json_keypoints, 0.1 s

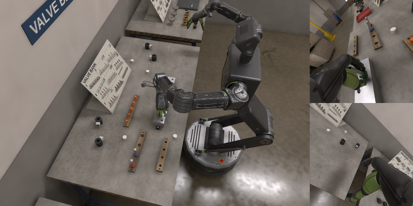R 335 -472 218, -1 0 -100, 100 0 -1, 96, tips 15 -12 123, 23 106 124, 6 106 125, -10 40 66, -21 39 60. L 451 252 68, 0 0 -100, 30 -95 0, 24, tips 15 -25 125, 24 -64 126, 6 -65 126, -10 -40 66, -21 -39 60. Base. Camera 282 1034 1212, 15 -59 -80, -97 -24 -1
{"right": {"points": [335.7, -471.2, 338.3, 276.7, -471.7, 218.8, 392.7, -471.8, 217.8], "thumb": [15.1, -12.3, 123.0], "index": [23.2, 105.5, 124.3], "middle": [6.1, 106.3, 125.3], "ring": [-10.1, 40.1, 66.3], "little": [-21.3, 39.2, 60.0]}, "left": {"points": [450.8, 251.9, 188.0, 457.3, 231.1, 68.0, 444.1, 273.1, 68.1], "thumb": [14.9, -25.5, 125.0], "index": [24.3, -64.1, 126.2], "middle": [6.4, -65.0, 126.0], "ring": [-9.8, -40.1, 66.4], "little": [-21.1, -39.4, 59.6]}, "base": [0.0, 0.0, 0.000]}

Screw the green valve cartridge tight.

{"right": {"points": [335.9, -471.2, 338.2, 276.9, -471.7, 218.7, 392.8, -471.8, 217.7], "thumb": [14.9, -12.0, 123.1], "index": [22.6, 105.6, 124.3], "middle": [5.4, 106.3, 125.3], "ring": [-10.1, 40.3, 66.2], "little": [-21.1, 39.3, 60.0]}, "left": {"points": [451.5, 251.8, 187.3, 454.0, 238.8, 67.2, 448.6, 265.5, 67.3], "thumb": [15.9, -40.5, 121.1], "index": [23.3, -57.1, 123.2], "middle": [6.4, -59.0, 123.0], "ring": [-9.8, -40.1, 63.4], "little": [-21.1, -39.4, 56.5]}, "base": [0.0, 0.1, 0.000]}
